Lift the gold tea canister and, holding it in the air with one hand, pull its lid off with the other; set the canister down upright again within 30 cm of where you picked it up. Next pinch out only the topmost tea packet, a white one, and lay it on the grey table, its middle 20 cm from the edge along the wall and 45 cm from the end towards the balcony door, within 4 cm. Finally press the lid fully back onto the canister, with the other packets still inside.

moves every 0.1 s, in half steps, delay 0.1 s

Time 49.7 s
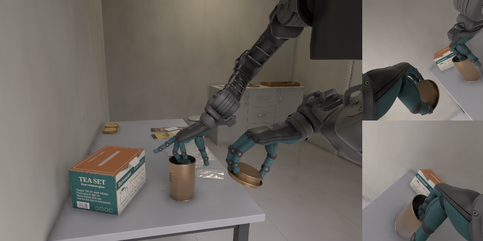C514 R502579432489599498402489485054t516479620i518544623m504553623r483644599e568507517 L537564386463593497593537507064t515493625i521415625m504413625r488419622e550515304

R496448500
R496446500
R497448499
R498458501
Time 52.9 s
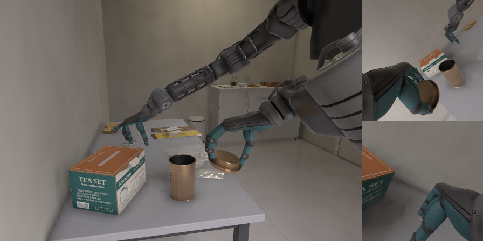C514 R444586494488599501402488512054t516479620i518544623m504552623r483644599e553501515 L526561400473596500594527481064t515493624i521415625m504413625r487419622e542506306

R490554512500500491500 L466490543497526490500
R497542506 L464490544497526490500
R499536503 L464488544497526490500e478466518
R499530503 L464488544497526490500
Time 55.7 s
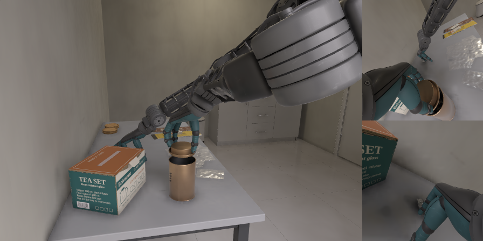C514 R442604497495600501401495512070t516479620i518546624m504582625r483644599e545509504 L499567433495600499574503433064t516493624i520415625m503414625r487419622e534500329

hold
hold
R500480500
R500458500
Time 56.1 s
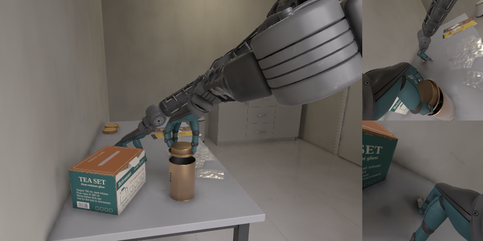C514 R442604497495600501401495512070t516479620i518546624m504583625r483644599e545509504 L499567433495600499574503433064t516493624i520415625m503414625r487419622e534500329

R502446504
R507444505500500504500e518466538 Lt502446483i500532494
R518440509501500511500
R533434514501500515500
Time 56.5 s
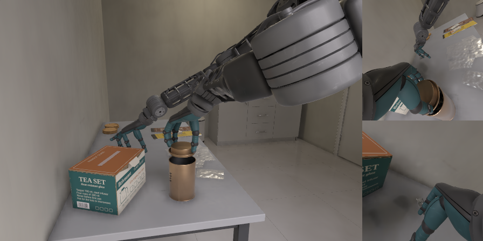C514 R443592497492600501401492512070t516479620i518546624m504583625r483644599e548504510 L499567433495600499574503433064t515493624i521415625m504414625r488419622e534500329

R543428521501500520500
R546426523503500523500
R545428521503500523500
R543434518502500521500
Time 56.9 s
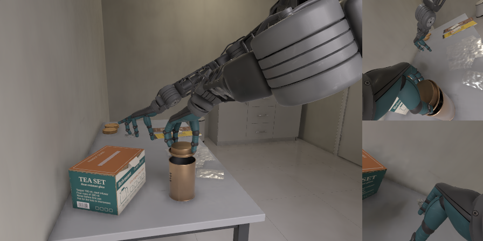C514 R451577502477597504403477512070t516479620i518546624m504583625r483644599e560494522 L499567434495600499574503433064t515493624i522415625m504414625r488419622e534500329

R533448514502500517500
R523464510499498512500
R511480503499498507500
hold
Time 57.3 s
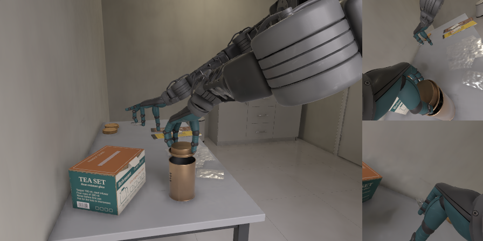C514 R457567505466594504407466511070t516479620i518546624m504583625r483644599e568482528 L499567433495600499574503433064t515493624i522415625m504414625r488419622e534500329

hold
hold
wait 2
R501502502
hold
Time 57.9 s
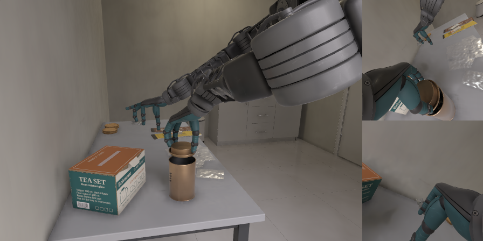C514 R457567505466594504407465511070t516479620i518546624m504583625r483644599e568481528 L499567433495600499574503433064t515493624i522415625m504414625r488419622e534500329

R501500502
hold
hold
hold
R491520496499502494500
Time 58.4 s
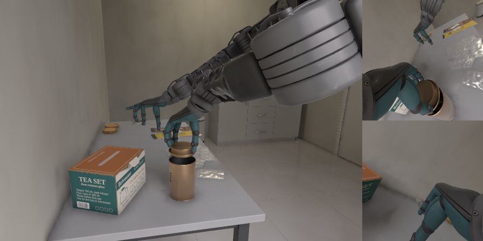C514 R458567505466594504407466511070t516479620i518546624m504583625r483644599e568481528 L499567433495600499574503433064t515493624i522415625m504414625r488419622e534500329

R478542489498502488500
R469560480498500483500
R464568478499500480500
R461572478498500479500
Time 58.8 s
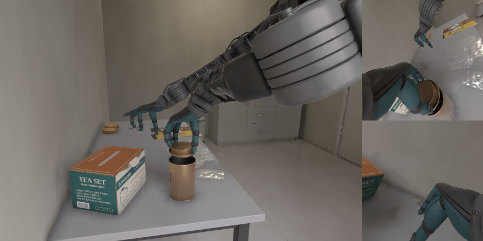C514 R455573503471596503405471512070t516479620i518546624m504583625r483644598e565490525 L499567433495600499574503433064t515493624i522415625m504414625r488419622e534500329

R463574477498498479500
R469572480497498481500
R477570487498500483500
R487558493501500488500
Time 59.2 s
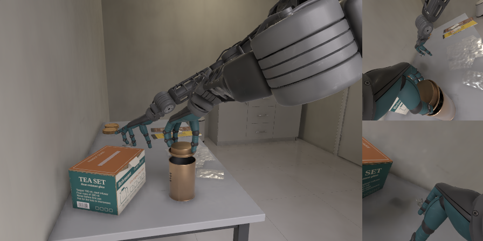C514 R447590498488599501401488511070t516479620i518546624m504583625r483645598e554501515 L499567433495600499574503433064t515493624i522415625m504414625r488419622e534500329

R492544497501500493500
R497534499
R500528500
R500524500500500500500
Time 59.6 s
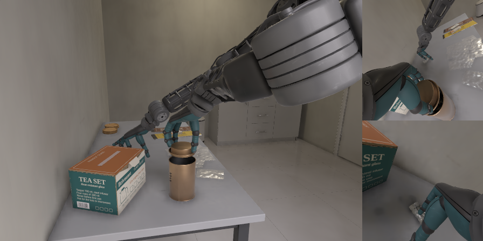C514 R445601497495600501401495512070t516479620i518546624m504583625r483645598e548507508 L499567433495600499574503433064t515493624i522415625m504414625r488419622e534500329

R500518500
R498510501
hold
R501500502
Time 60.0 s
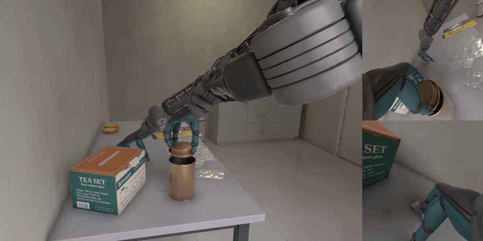C514 R445604497495600501401495511070t516479620i518546624m504583625r483645598e547509506 L499567433495600499574503433064t515493624i522415625m504414625r488419622e534500329

hold
hold
hold
hold
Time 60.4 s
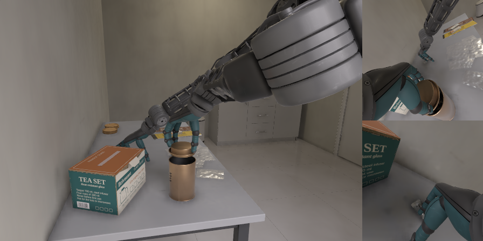C514 R445604497495600501401494511070t516479620i518546624m504583625r483645598e547509506 L499567433495600499574503433064t515493624i522415625m504414625r488419622e534500329

hold
Rm500513500
Rm500522500
Rm500522499
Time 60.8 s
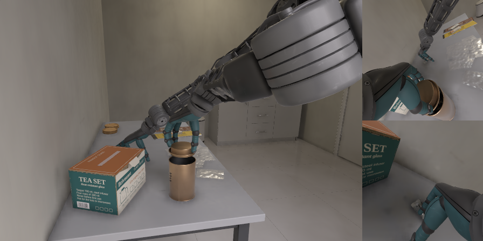C514 R445604497495600501401494512072t516479620i518546624m504586625r483645598e547509506 L499567433495600499574503433064t515493624i522415625m504414625r488419622e534500329

Rm500519497
Rm500514498
Rm500510499
Rm500506500
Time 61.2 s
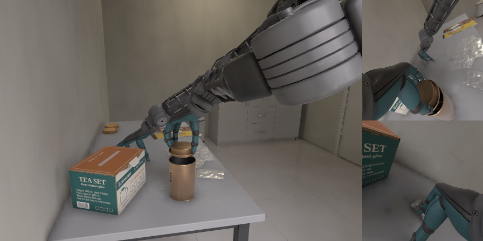C514 R445604497495600501401494512086t516479620i518546624m504614623r483645598e547509506 L499567433495600499574503433064t515493624i522415625m504414625r488419622e534500329

hold
hold
R502480499e503484514
R506460499e510472528
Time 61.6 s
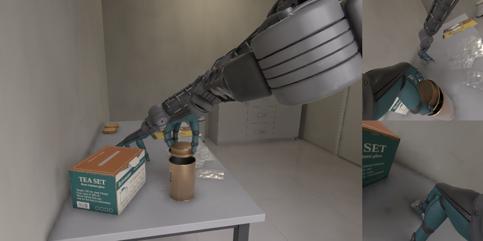C514 R445604497495600501401495512089t516479620i518546624m504620623r483645598e547509506 L499567433495600499574503433064t515493624i522415625m504414625r488419622e534500329

R508446503
R514446504499500503500
R520440508500500509500
R531434515501500515500
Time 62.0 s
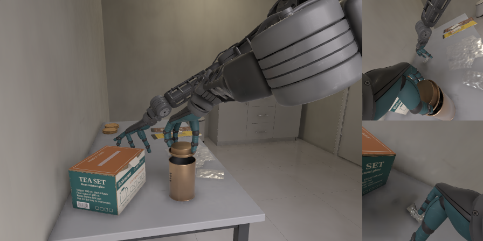C514 R447594497493600501401493512089t516479620i518546624m504620623r483645598e551502513 L499567433495600499574503433064t515493624i522415625m504414625r488419622e534500329

R540428520502500521500
R543426522503500523500
R543428521503500523500
R538434521502500521500
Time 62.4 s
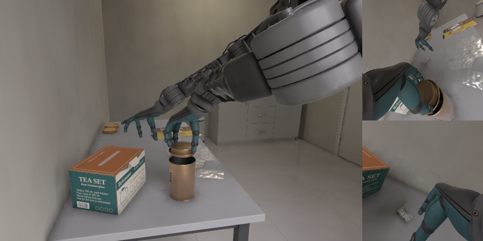C514 R455578502477597503403477512089t516479620i518546624m504620623r483645598e562492523 L499567433495600499574503433064t515493624i522415625m504414625r488419622e534500329

R531448515502498517500
R521462509500498513500
R509480504
hold
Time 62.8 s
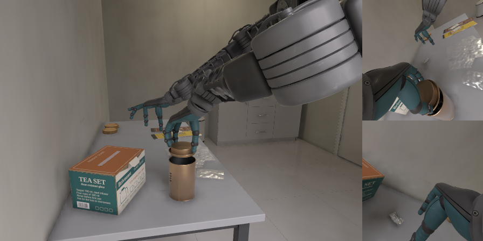C514 R460567505466594504407466511089t516479620i518546624m504620623r483645598e568479529 L499567433495600499574503433064t515493624i522415625m504414625r488419622e534500329

Li498532494m501518497
R501500502
hold
hold
L500504500493500495500e504508512
